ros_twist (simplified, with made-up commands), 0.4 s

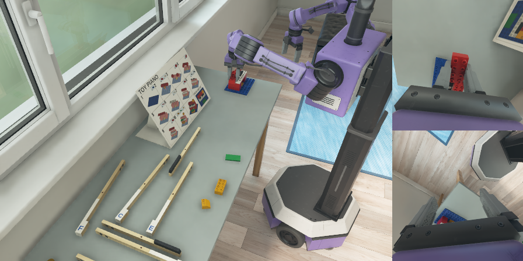R 367 -197 901, 0 0 -100, -88 48 0, 94. L 533 86 846, -1 1 -100, 95 33 0, 30. Base. Camera -211 1339 1763, 47 -59 -66, -79 -61 -1

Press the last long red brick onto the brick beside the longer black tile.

right_twist: {linear: {x: 0.000, y: 0.000, z: 0.000}, angular: {x: 0.00, y: 0.00, z: 0.00}}
right_gripper: {position: 0.094}
left_twist: {linear: {x: 0.102, y: -0.228, z: 0.018}, angular: {x: 0.00, y: 0.02, z: -0.12}}
left_gripper: {position: 0.000}
cmd_vel: {linear: {x: 0.000, y: 0.000}, angular: {z: 0.000}}
